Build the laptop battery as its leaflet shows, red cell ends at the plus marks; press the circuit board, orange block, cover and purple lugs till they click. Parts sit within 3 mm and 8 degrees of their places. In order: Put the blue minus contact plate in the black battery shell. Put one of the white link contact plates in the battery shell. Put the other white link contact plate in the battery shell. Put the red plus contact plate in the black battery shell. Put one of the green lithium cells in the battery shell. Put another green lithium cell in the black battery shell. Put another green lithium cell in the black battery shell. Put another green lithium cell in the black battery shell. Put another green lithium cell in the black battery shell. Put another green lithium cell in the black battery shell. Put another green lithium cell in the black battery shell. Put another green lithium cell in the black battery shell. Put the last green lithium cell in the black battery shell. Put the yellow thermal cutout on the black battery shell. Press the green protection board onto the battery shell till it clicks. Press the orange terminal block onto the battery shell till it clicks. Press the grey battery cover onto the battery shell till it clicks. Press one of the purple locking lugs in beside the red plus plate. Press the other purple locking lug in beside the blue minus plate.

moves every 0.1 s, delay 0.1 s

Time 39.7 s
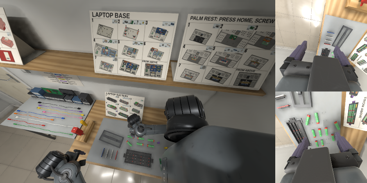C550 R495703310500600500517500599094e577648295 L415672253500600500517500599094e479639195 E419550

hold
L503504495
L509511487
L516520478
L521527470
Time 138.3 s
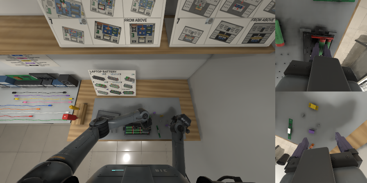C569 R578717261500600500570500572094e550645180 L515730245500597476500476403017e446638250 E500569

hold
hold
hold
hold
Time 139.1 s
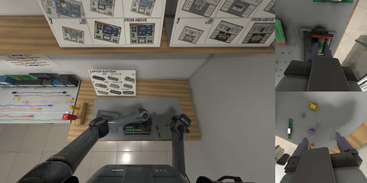C569 R578717261500600500570500572094e550645180 L515727245501597477500477403022e446638250 E500569

L511486539507500501500
L513492546509500501500
L512498544509500500500
L510501538509500500500
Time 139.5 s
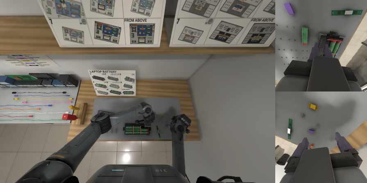C569 R578717261500600500570500572094e550645180 L521722264500599489501489401022e451633257 E500569

L508502531509500500500
L505503520507500500500
L502505510504500500500
L501504503
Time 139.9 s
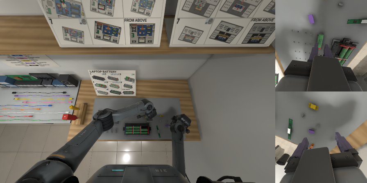C569 R578717261500600500570500572094e550645180 L523724274500600499500499400022e454630259 E500569

hold
hold
L500500500
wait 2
L500510501501500500508
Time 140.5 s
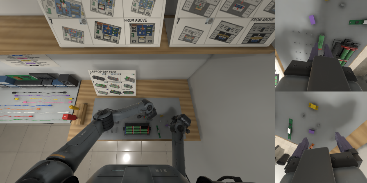C569 R578717261500600500570500572094e550645180 L523724274500600499500499400022e454630259 E500569

L499519501
L499519500
L500513500
L500507501
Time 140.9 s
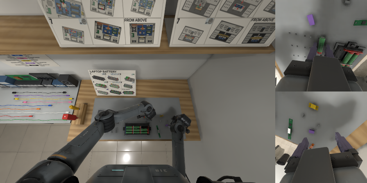C569 R578717261500600500570500572094e550645180 L523732274499600500501500400030e456631258 E500569

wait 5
L500500500500500500470
hold
hold
hold
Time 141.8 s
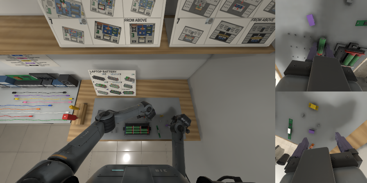C569 R578717261500600500570500572094e550645180 L523732274500600500500500400030e456631258 E500569

hold
hold
hold
hold
L500496500500497500500
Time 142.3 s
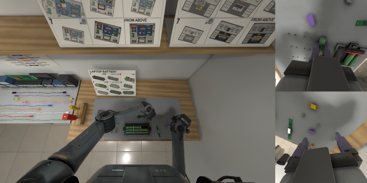C569 R578717261500600500570500572094e550645180 L523732274500600500500500400017e456631258 E500569

L500489500500490500500
L499485499501479500500
L498486497502468500500
L498488493503461501500
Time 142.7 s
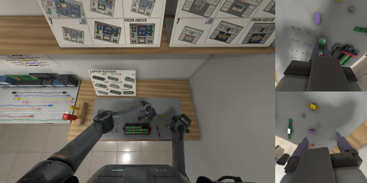C569 R578717262500600500570500572094e550645180 L523727274500600501524501403017e453633257 E500569

L497490491503457502500e496513480
L496492490502454502500e498514477
L495494489502452502500
L494496486502450503500
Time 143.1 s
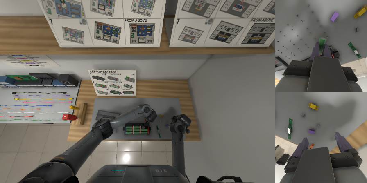C569 R578717262500600500570500572094e550645180 L521723270496600504579506439017e451639248 E500569

L494498485501449504500
L494499485500448504500
L495499485500448504500
L495500484500448504500
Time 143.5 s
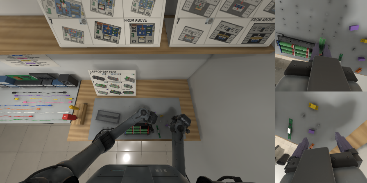C569 R578717261500600500570500572094e550645180 L518722264489599498598511514017e452646231 E500569

L495500484499450503500
L496500484499452503500
L496501485498454502500
L497502485498456501500
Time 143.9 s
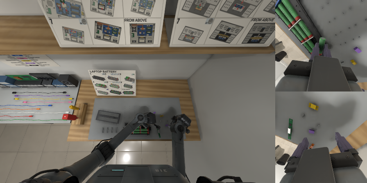C569 R578717261500600500570500572094e550645180 L516722256491599485554517583017e453649214 E500569

L497503485498458501500
L498505488498465501500
L499507493499476501500
L500506497500486500500
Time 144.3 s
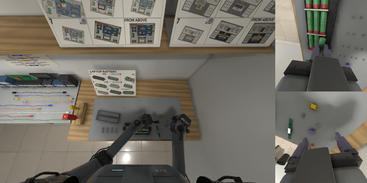C569 R578717261500600500570500572094e550645180 L515724251499598480504520598017e451650205 E500569

hold
L500501500500499500500
hold
hold
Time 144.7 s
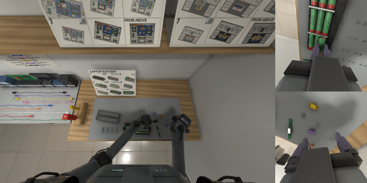C569 R578717261500600500570500572094e550645180 L515725250500598480499520598017e450650204 E500569

hold
L501502500
L502505500
L501508500
L500509500e501500500
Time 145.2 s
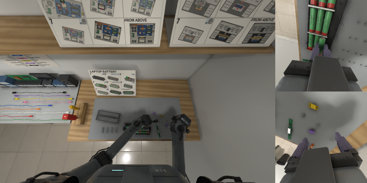C569 R578717261500600500570500572094e550645180 L516726250500598480500520598017e451650205 E500569

L500508500e502500499
L501506499e501500500
L500503500
hold
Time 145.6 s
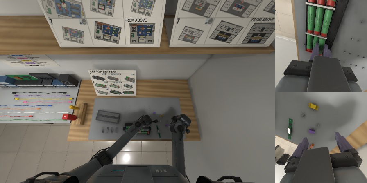C569 R578717261500600500570500572094e550645180 L516730250500598479500521598017e451650205 E500569

hold
hold
R500500500500500500460 L500501500500500500510
R500500500500500500460 L500500500500500500505
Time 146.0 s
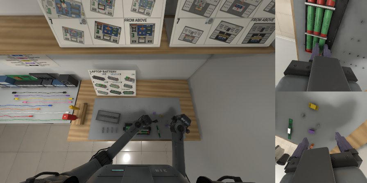C569 R578717261500600500570500572094e550645180 L516730250500598480500520598017e451650205 E500569

R500500500500500500460
hold
R500500500500500500460
R500500501500500500464 L500501501
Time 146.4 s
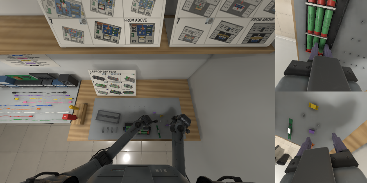C569 R578717261500600500570500572059e550645180 L516730250500598479500521598021e451650205 E500569

hold
hold
R498500501500501500500 L499499501500501500500
R490502508500507500500 L497488501500504500500
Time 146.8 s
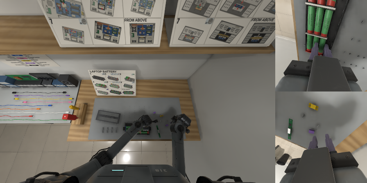C569 R578717262500600500570500572030e550646180 L516730250500598479500521598021e451650205 E500569

R481505517500514500500 L491477502501508500500
R471508525500518500500 L471477502502514500500
R465511529500519500500 L450484502503519500500
R466512526500519500500e493505530 L438492502503522500500
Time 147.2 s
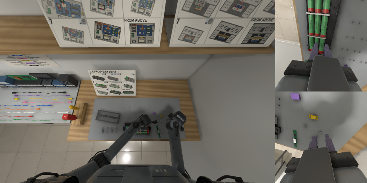C569 R570719268500600500582500558030e552647185 L510722251498598481512519597022e447650201 E500569

R474511521500518500500 L436498503503524500500
R485511513500513500500 L436501503503525499500
R493510506500508500500 L436501502502526498500
R497506501500504500500 L436500501502527498500
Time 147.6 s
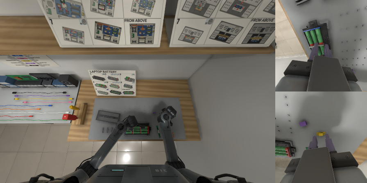C569 R559725278500600500594500534030e547649197 L479721252493599489550513585022e428648188 E500569

L437500502503527498500
L438501503503527498500
L438501503502527498500e479492489
L441500503502526498500e480493494
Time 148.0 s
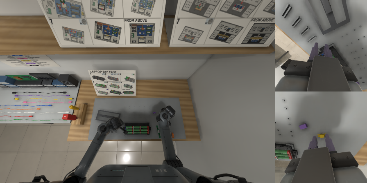C569 R558726278500600500595500532030e546649197 L451721253494600495581508558022e418644180 E500569

L445499503501525497500e476493498
L454500501501524497500e473491502
L464501502501523498500e469489504
L475501501500522498500e472490506
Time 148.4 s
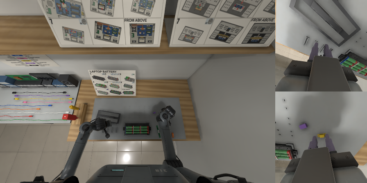C569 R558726278500600500595500532030e546649197 L431720254497600499596503528022e409641180 E500569

L485500501500519497500e477491507
L493500501500511498500
hold
hold
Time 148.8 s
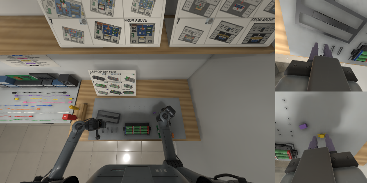C569 R558726278500600500595500532030e546649197 L423720254500600500600500501022e399637182 E500569

L501500500500500500500
hold
hold
Re509500494
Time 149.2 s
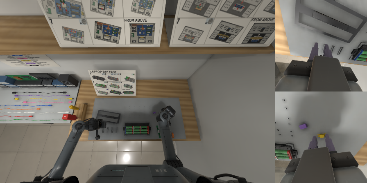C569 R558726278500600500595500532030e546649197 L423720254500600500600500500022e399637182 E500569

Re516501490
Re516501490
Re513501491
Re511500492
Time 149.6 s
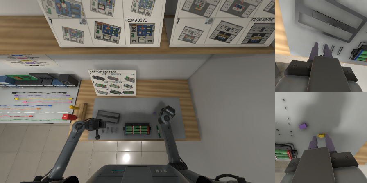C569 R558726278500600500595500532030e553649193 L423720254500600500600500501022e399637182 E500569

R500501500e509499494
R501508500500503500500e502500498
R501516501500505500500e494500502
R500516501501504501500e492500504
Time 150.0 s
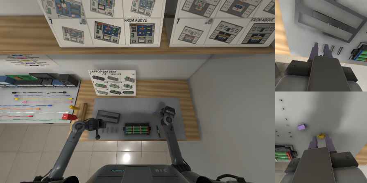C569 R559729278501600499596500529030e556649192 L423721254500600500600500501022e399637182 E500569

R501511501e494500503
R501506500e497500502
Re499500501
hold
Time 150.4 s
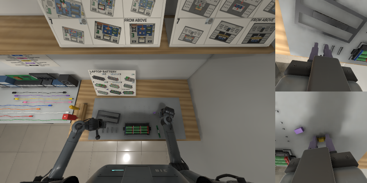C569 R559733278500600500596500526030e553649193 L423720254500600500600500501022e399637182 E500569

hold
R500500499500500500470
hold
hold
hold
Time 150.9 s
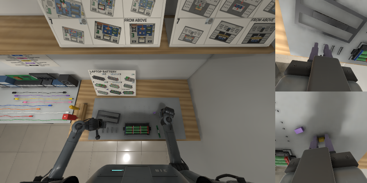C569 R559733278500600500596500526017e553649193 L423720254500600500600500501022e399637182 E500569

hold
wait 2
Re506501499
hold
Re512500498
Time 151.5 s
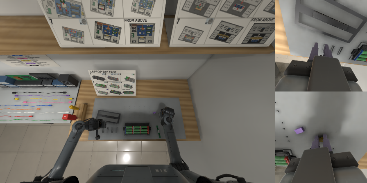C569 R558733278500600500596500526016e554649193 L423720254500600500600500501022e399637182 E500569

R500499501
R499490500500501500500e511500496
R494479499
R480477494500502500500
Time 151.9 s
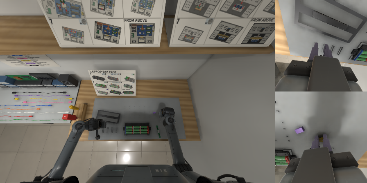C569 R558731278500600500597500526016e559649192 L423721254500600500600500501022e399637182 E500569

R462481490500504500500
R448489487499504500500
R445496486499504500500
R444499486500504500500 L500500500
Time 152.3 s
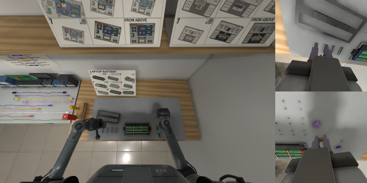C569 R540723273500600500598500521016e565649189 L423720254500600500600500501022e399637182 E500569

R442500486500505501500
R442500486500505501500
R442500486500505500500
R443500486500505500500
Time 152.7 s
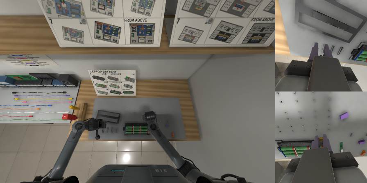C569 R518723268500600500599500514016e565650194 L423720254500600500600500501022e399637182 E500569

R443500486500504501500
R446500486500504501500
R450500488500504500500
R458501490500504500500
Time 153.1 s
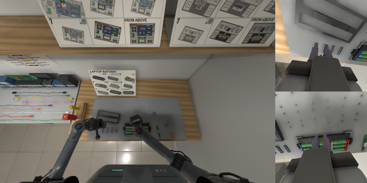C569 R493723261500600500600500507016e557650203 L423720254500600500600500501022e399637182 E500569

R467503492500504501500
R479505494499503501500
R489506496500502500500
R496505499500501500500
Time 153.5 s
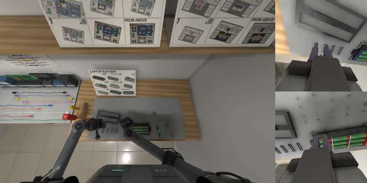C569 R478725258500600500600500501016e545649206 L423720254500600500600500501022e399637182 E500569

hold
R500500500
hold
hold
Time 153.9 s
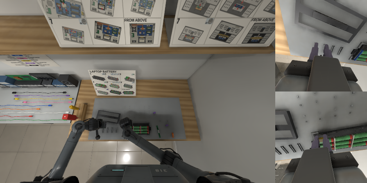C569 R477726257500600500600500500016e545649206 L423720254500600500600500501022e399637182 E500569

R500504499
R500507498
R500508499
R500506500
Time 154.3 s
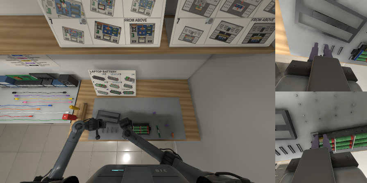C569 R477728257500600500600500500016e544649205 L423720254500600500600500501022e399637182 E500569

R499505500
R500504500
R500503500
R500502500
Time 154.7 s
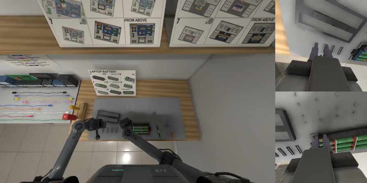C569 R477730257500600500600500500016e543649205 L423720254500600500600500501022e399637182 E500569

R500501500
hold
hold
R500500500
hold
hold
R500500500500500500522
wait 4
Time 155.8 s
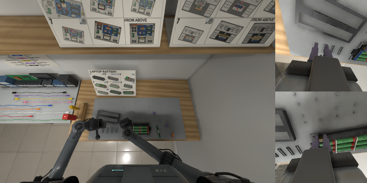C569 R477730257500600500600500500024e543649205 L423720254500600500600500501022e399637182 E500569

hold
hold
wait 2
Re506501503
Re511502506
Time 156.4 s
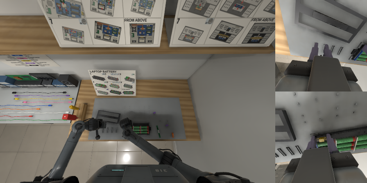C569 R477730257500600500600500500038e544649205 L423720254500600500600500501022e399637182 E500569

R501500501e511502506
R502496500500502500500e511502504
R505486499500505500500e514502501
R515480497500510500500e521503495
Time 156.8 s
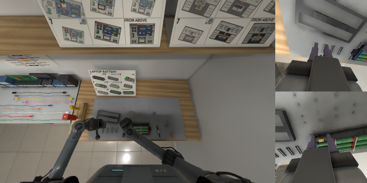C569 R478729257500600500600500498038e549650207 L423720254500600500600500501022e399637182 E500569

R535485492500517500500
R551492488500522500500
R558498486500525500500
R559500487500527500500
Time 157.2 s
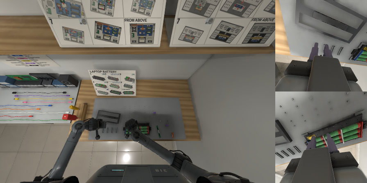C569 R491723254500600500597500476038e561650202 L423720254500600500600500501022e399637182 E500569

R559501487500528500500
R559501486499529500500
R559501487500529500500
R557501488500529499500
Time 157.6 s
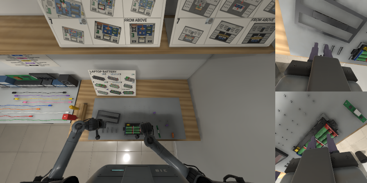C569 R517722248499600500578500438038e572647183 L423720254500600500600500501022e399637182 E500569

R554501488500528499500
R548502490500527499500
R540505491500525499500
R529507493500521499500
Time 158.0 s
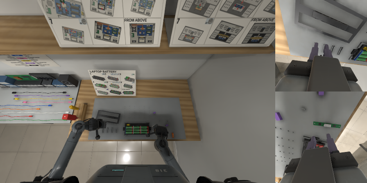C569 R541723243499600500545500411038e565639164 L423720254500600500600500501022e399637182 E500569

R516508495500516499500
R507508498500510500500
R503505500500504500500
hold
